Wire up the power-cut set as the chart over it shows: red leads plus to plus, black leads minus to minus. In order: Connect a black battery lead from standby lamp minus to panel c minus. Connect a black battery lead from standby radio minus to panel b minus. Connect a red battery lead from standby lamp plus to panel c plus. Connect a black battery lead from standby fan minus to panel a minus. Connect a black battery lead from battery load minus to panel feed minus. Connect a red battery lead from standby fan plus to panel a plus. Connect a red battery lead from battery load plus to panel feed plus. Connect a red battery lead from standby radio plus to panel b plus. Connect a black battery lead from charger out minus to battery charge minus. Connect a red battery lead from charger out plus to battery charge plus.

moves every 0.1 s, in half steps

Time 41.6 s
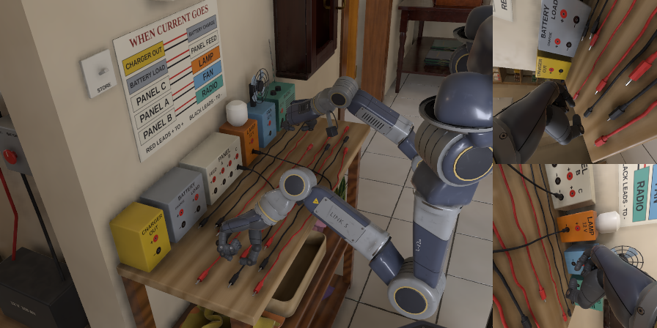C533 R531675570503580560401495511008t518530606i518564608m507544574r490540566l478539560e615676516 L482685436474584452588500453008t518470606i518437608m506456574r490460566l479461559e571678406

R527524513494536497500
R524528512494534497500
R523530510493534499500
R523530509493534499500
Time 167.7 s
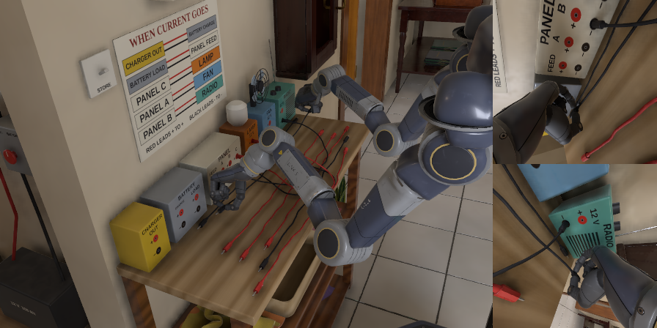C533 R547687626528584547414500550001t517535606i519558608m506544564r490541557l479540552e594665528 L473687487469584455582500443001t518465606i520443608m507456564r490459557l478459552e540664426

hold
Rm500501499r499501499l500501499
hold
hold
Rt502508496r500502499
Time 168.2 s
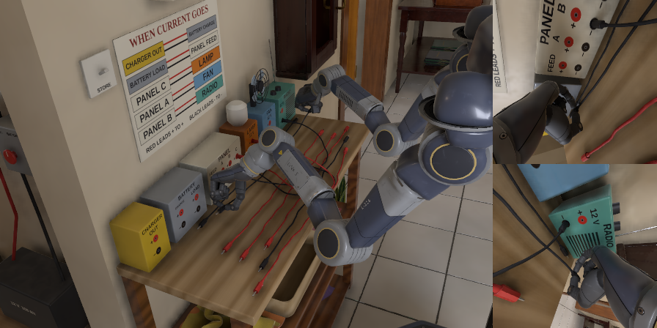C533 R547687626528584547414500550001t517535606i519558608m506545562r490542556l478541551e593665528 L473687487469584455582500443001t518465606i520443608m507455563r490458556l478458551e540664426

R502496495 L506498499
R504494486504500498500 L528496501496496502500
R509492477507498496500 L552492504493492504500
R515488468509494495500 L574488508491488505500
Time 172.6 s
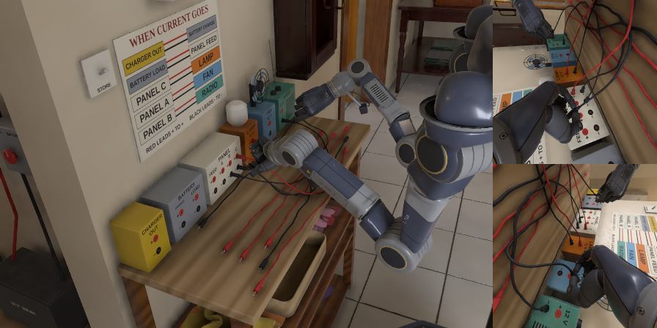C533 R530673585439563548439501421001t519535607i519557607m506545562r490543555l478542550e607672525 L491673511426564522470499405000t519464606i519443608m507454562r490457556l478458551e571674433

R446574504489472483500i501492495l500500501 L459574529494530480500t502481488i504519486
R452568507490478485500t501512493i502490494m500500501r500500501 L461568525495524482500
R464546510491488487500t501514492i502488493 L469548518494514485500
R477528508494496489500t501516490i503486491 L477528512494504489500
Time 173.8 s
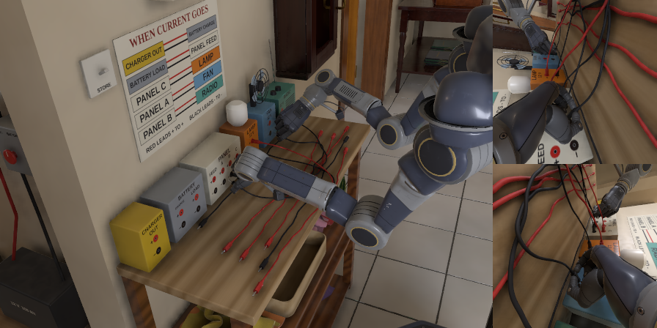C533 R517690587444577531452500412002t518535607i518558607m506546562r490543555l478542550e598663536 L481690519443577529454500411001t518465606i518443608m507454562r490457555l478458550e558667443

R491494509493482488500 L493508499496504493500
Rt501510494i502491495m500500501r500500501l500500501 L488510499496506493500t500490495l500500501
R500496500498496496500t501509495i502492496 L490510498496506493500
R498498496 L494504501
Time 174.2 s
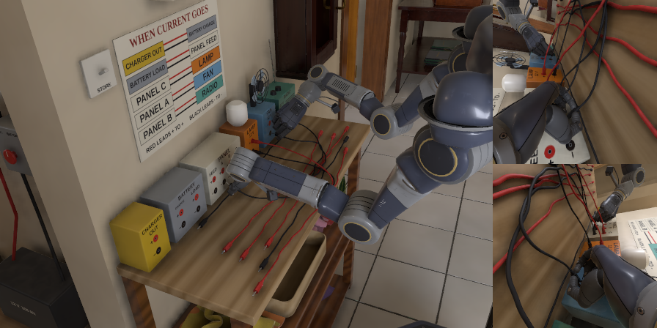C533 R515690589446581524460500409002t519535606i519558607m506545562r490543556l478542551e594658542 L479693519448581529451500413001t518464606i518443608m507454562r490457555l478458551e554664445

R494498497t500509495 L495502503
R491502496 L494502505500500500500
R490502498 L494502505t501488494i502512493
R493500499 L494502505t502486493i503513492
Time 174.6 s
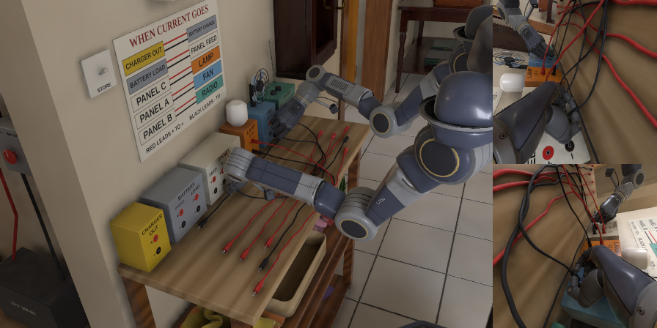C533 R514691588446581523460500408002t518535606i520558608m506546563r490543556l478542551e594657542 L478693520449581529450500413000t518464606i521443608m507454562r490457555l478458551e552663446

Rt501509495i501491495 L496500502t502484491i501515490
R496494502502500504500t501512493i501489493 L499494498501500502500t503483490i499516489
R496490502503500505500t501513492i501487492 L496480497503498505500t504481489i503519487
R496490502504500507500t501515491i502486491 L495478498t504480488i503520486
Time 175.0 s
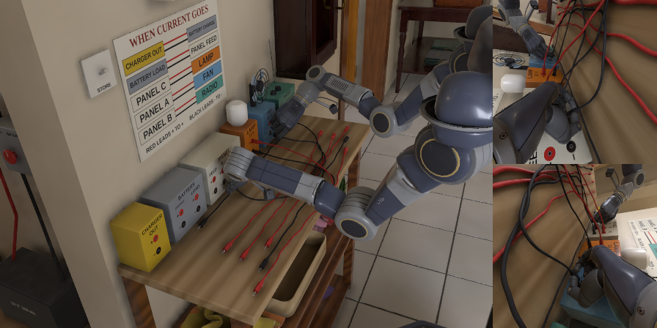C533 R514690589445580524460500408001t519535606i520558608m506546563r490543556l478542551e594657542 L478692520448580530449499414000t516464606i519443609m507454562r490457555l478458551e553663446

R496490502504500507500t501517490i502484489 L495480498504498503500e502496508
Rt501518489i500482487 L497488499
R496492502t502519489 L497492499t503484491i503517489
R495494503 Lt503488494i502513492m500500499l500500499
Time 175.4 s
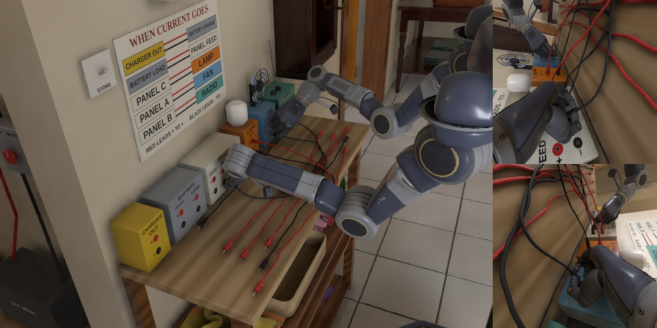C533 R514689589443578525460500408001t519535606i520558608m506546563r490543556l478542551e594658541 L477689520447579531450500414000t516463606i519444609m507454562r490457555l478458551e553663447

R495494503 L499498498t503490495i502511493
Lt502488494i502513492m500501500l501500500
Li501512492m500500501
Lt502491495i499510494
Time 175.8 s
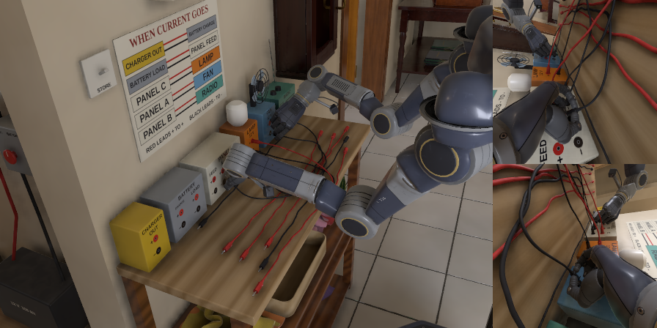C533 R514689589443578525460500408001t519535606i520558608m506546563r490543556l478542551e594658542 L477689520447579531450500413000t516464606i520443609m507455562r490457555l478458550e553663447

Lt503489494i501512492
Lt503490495i502511493
Li499510494
hold
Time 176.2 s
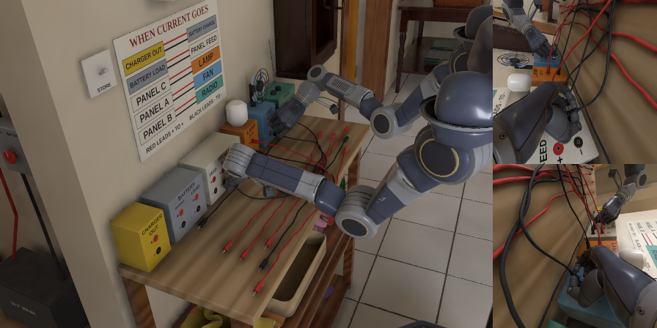C533 R514689589443578525460500408001t519535606i520558608m506546563r490543556l478542551e594658542 L477689520447579531450500413000t517464606i521443608m507454562r490457555l478458550e553663447

hold
R498494501 L503500496
R502494499 L506500495
R507496496 L512500493500498500500
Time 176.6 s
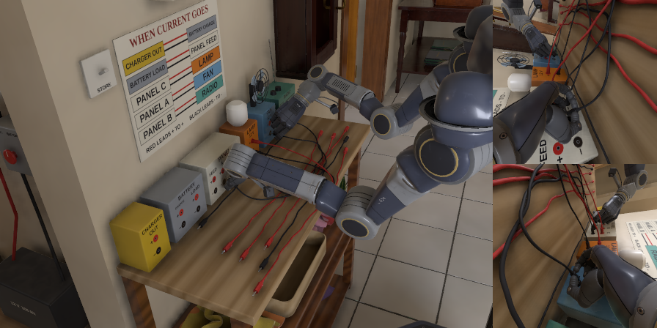C533 R514689589443578525460500408001t519535606i519558608m506546563r490543556l478542551e594658541 L477689520447579531450500413000t517464606i522443609m507454562r490457555l478458550e553663446

R511498492501502502500 L516502492500496500500
R513500491501510502500t501515491i502485490r499500499 L511512492502488504500
R511502492501518502500t500511494i501489493m500500499r499501498l500500499 L506518495503478505500
R508504494501520502500t500508496i501492495r500501499 L504518495502480504500
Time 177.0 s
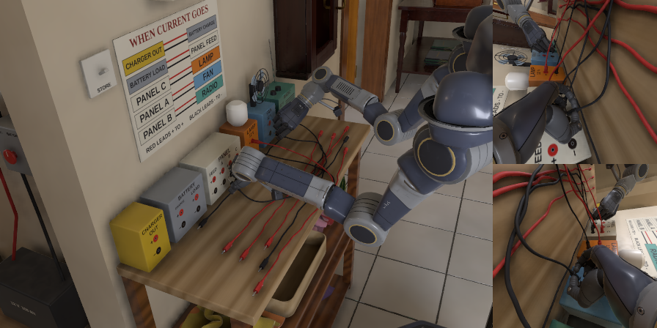C533 R516689588444577530454500411002t519535606i519558608m506546563r490543555l478542551e597662537 L479692519443578526459500409000t517464606i522443609m507454562r490457555l478458550e558667444

R505504497501516502500 L503512496502486504500
Rl501500500 L501506497501492502500
hold
L500500500t502489494i499512492
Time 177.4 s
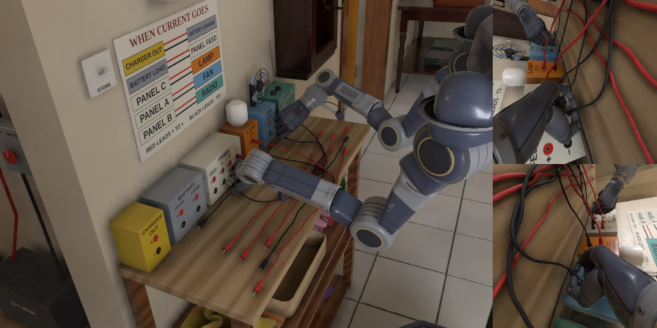C533 R516690588445577534447500415002t519535606i519558608m506546562r490544555l478542550e598664535 L479693518440577523465500406000t517464606i522443609m507454562r490457555l478458550e561668442

R501498497 Lt502491496i499510494
hold
L501500497t502490495i499511493
Lt502488494i500513492
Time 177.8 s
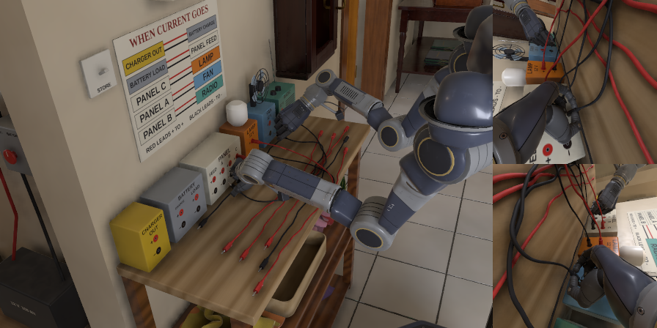C533 R516690588445577534447500415002t519535606i519558608m506546562r490544555l478542550e598664535 L480693518440577523464500407000t517464606i521443609m507454562r490457555l478458550e561668442

Lt503486492i501515490
Lt504483491i503517489
Lt504482489i504519487
R499498498 Lt504480487i505520485
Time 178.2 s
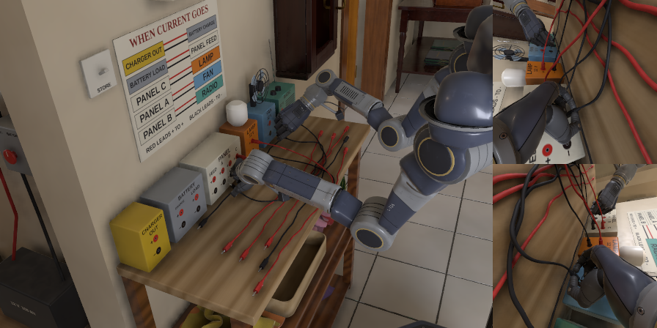C533 R516690588445577534448500415002t519535606i519558608m506546562r490544555l478542550e598664535 L480694518440577523464500407000t516464606i518443609m507454562r490457555l478458550e561668442

hold
hold
hold
R496496502497498495500
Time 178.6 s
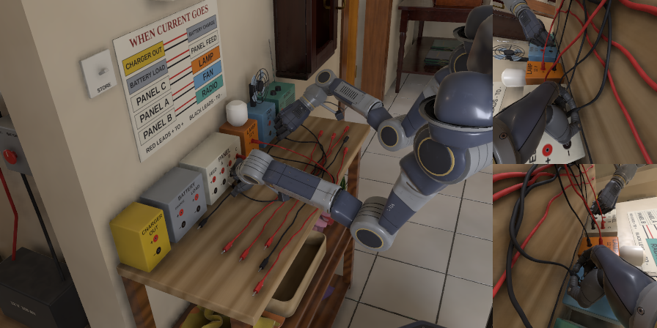C533 R516690588445577534448500415002t519535606i519558608m506546562r490544555l478542550e598664535 L480694518440577523464500407000t516464606i518443609m507454562r490457555l478458550e561668442

R494496505495496491500
R491496505496498493500
R491500500
R492500497
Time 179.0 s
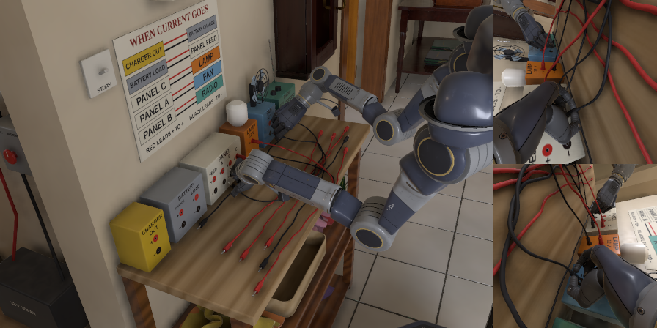C533 R514690589449580531449500414002t518535606i519558608m506546562r490544555l478542550e596661538 L480694518440577523464500407000t516464606i518443609m507454562r490457555l478458550e561668442

R492502497
hold
R497498499
R498494501502500504500
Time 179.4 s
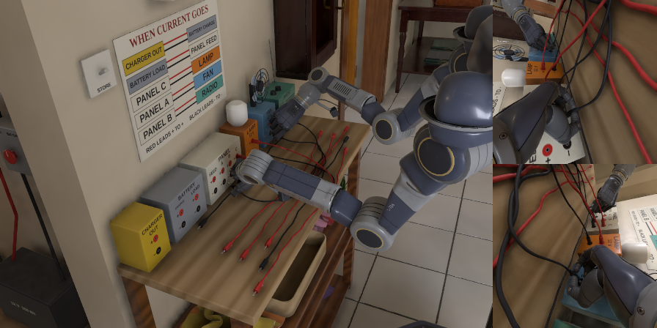C533 R513690589449580531449500414002t519535606i519558608m506546562r490544555l478542550e595660538 L480694518440577523464500407000t516464606i518443609m507454562r490457555l478458550e561668442

R498490501503500505500
R498490501504500507500t500509495i501491494m500500501r500499501l500500501
R498490501504500507500t501511494i502489493e495502491
R498492501t501513493i502487492
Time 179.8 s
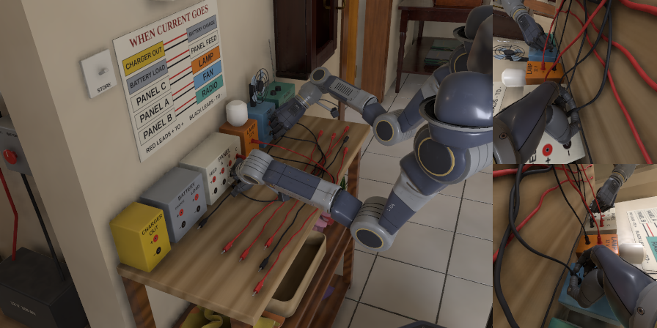C533 R513689590445577532449500414001t519535606i521558608m506545562r490543556l478542551e595661537 L480694518440577523464500407000t516464606i518443609m507454562r490457555l478458550e561668442

Rt501515491i501485490
R499498498t501514492i499486490
Rt502515491
Rt502517489i503484489
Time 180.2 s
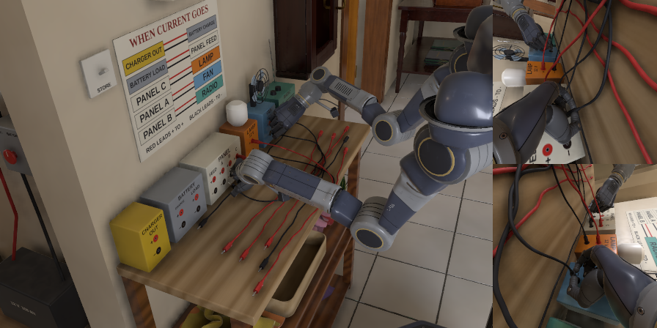C533 R513688589445577532449500414001t519535606i520557607m506546563r490543556l478542551e595661537 L480693518440577523464500407000t516464606i518443609m507454562r490457555l478458550e561668442

Rt502519488i502483487
hold
Ri504483488
L499496498
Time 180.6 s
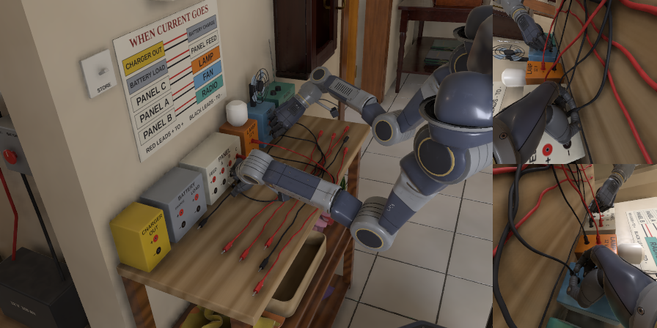C533 R513688589445577532449500414001t519535607i519557607m506546563r490543556l478542551e595661537 L480694518440577523464500407000t516464606i518443609m507454562r490457555l478458550e561668442

L506488495500502500500
L516476492500508500500
L527464486499514498500t503482489i504519487
L534462482498518496500t503486492i503515490m500500499
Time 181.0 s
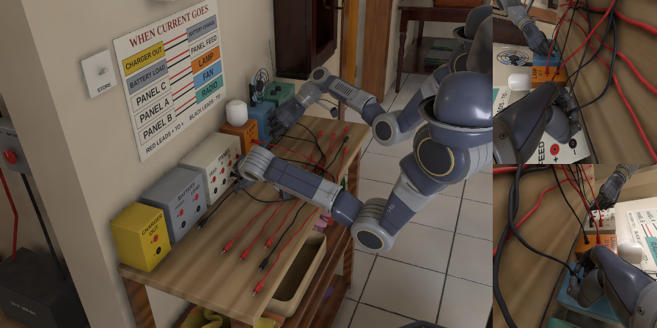C533 R513688589445577532449500414001t519535607i519557607m506546563r490543556l478542551e595661537 L483689517442577526459500409000t516463606i518443609m507454562r490457555l478458550e561668442

L534486482499512498500t502490495i502511493
L530514484t502488494i502513492
L523534488
L511542492t502490496i502510494m500500501
